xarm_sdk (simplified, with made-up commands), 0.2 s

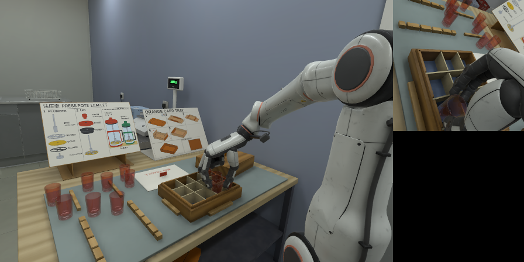R 439 -124 933, 0 0 -100, 72 69 0, 36, tips 21 37 177, 34 95 178, 9 95 178, -14 60 79, -31 60 72. Base. Camera 4 405 1278, 71 -66 -23, -67 -74 6
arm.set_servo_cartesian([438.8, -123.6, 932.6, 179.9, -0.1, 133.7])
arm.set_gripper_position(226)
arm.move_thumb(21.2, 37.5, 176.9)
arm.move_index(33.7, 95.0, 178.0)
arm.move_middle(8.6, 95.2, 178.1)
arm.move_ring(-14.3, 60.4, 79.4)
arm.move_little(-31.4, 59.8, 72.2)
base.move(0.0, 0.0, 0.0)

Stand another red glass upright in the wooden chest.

arm.set_servo_cartesian([438.8, -123.7, 932.8, 179.9, -0.1, 133.7])
arm.set_gripper_position(237)
arm.move_thumb(21.3, 37.3, 176.6)
arm.move_index(33.5, 95.7, 177.9)
arm.move_middle(8.6, 95.9, 177.8)
arm.move_ring(-14.4, 60.1, 80.1)
arm.move_little(-30.9, 59.7, 72.2)
base.move(0.0, -0.2, 0.0)
